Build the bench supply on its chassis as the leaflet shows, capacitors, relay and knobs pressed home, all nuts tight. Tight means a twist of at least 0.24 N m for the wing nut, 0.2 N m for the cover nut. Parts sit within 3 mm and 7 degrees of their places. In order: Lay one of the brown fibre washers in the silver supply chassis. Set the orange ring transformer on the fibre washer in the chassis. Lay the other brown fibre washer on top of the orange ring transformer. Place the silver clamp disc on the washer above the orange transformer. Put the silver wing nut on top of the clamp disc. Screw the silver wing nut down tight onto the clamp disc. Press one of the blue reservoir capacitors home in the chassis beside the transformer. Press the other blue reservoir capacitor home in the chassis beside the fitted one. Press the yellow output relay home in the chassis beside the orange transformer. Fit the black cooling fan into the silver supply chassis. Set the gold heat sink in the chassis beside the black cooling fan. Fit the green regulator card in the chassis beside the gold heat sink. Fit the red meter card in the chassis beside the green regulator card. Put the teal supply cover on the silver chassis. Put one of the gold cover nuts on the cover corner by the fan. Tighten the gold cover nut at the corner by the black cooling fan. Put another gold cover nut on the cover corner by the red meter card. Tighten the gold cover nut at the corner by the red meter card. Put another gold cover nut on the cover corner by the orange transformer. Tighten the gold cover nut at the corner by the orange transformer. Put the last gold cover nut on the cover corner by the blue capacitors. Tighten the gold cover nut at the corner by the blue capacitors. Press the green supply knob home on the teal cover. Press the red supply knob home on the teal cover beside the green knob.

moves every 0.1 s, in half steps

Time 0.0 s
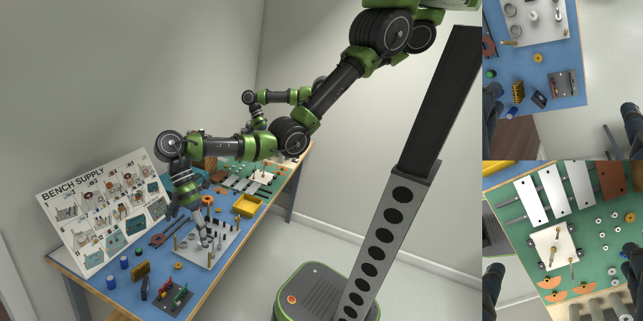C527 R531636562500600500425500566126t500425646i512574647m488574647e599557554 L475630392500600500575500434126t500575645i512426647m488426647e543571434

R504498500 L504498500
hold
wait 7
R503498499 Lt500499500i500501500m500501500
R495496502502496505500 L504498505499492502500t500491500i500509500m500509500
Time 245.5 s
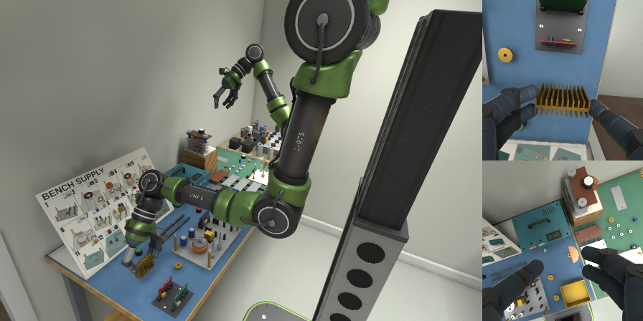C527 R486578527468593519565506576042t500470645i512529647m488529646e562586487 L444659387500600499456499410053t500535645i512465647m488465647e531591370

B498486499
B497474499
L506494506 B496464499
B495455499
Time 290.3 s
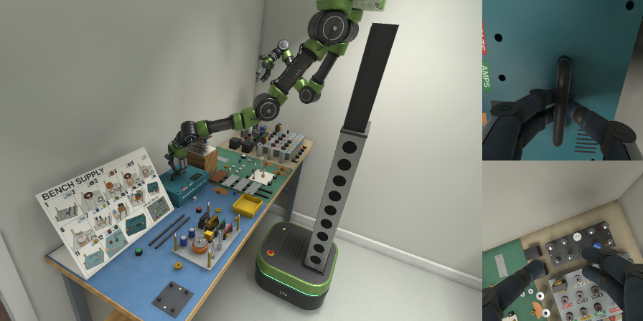C527 R536578694469593520566506575042t500470645i512529647m488529646e612586653 L438665525500600500410500545000t500506645i512493646m488493646e534577528

hold
hold
hold
L502494501
L502492501
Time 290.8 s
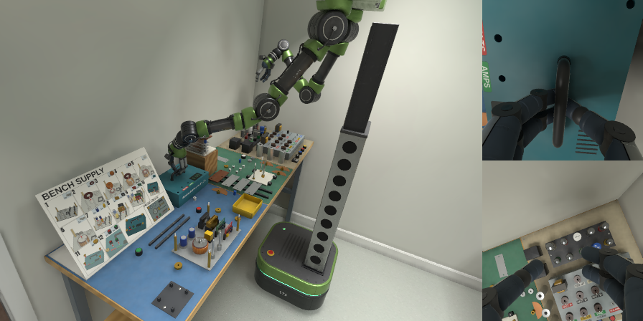C527 R536578694469593520566506575042t500470645i512529647m488529646e612586653 L438665525500600500410500545000t500505644i512494646m488494646e534577528

hold
hold
hold
L508488498
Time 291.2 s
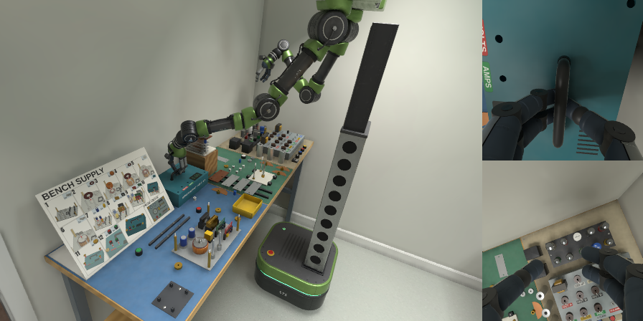C527 R536578694469593520566506575042t500470645i512529647m488529646e612586653 L438664525500600500410500545000t500505644i512494646m488494646e534577528

L515482494
L521478491
L524474490
L524468490
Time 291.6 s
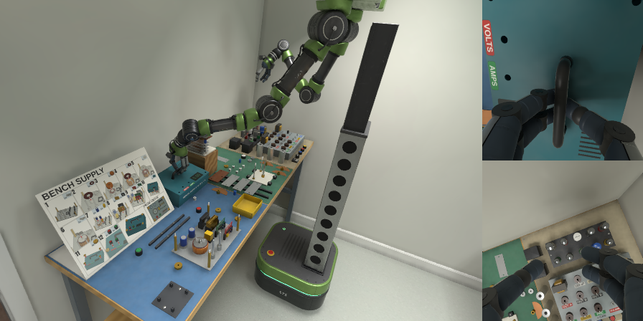C527 R536578694469593520566506575042t500470645i512529647m488529646e612586653 L440662524500600500410500545000t500505644i512494646m488494646e538579528

L524462490
L518450492
L515438494498500499500
L511422497
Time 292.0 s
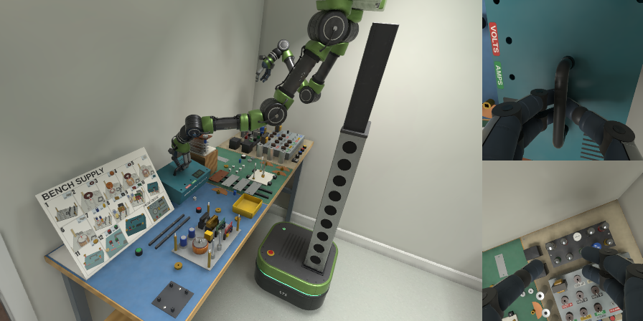C527 R536578694469593520566506575042t500470645i512529647m488529646e612586653 L443655523500600500410500545000t500505644i512494646m488495646e543582528

L515416494
L536422486
L564436472
L588450462
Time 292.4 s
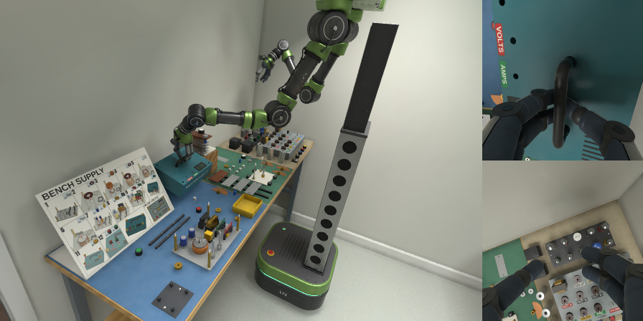C527 R536578695469593520566506575042t500470645i512529647m488529646e612586653 L447643521500600500410500545000t500505644i512494646m488495646e548584528

L599458455
L602462450
L600466441
L593470433
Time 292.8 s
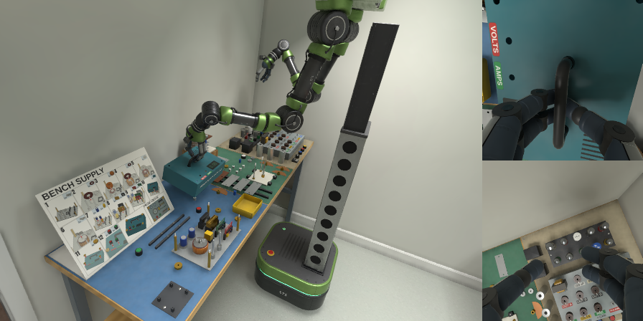C527 R536578694469593520566506575042t500470645i512529647m488529646e612586653 L463637512500600500410500544000t500505644i512494646m488495646e562588529

L584474424
L573480412
L561484404
L548490394
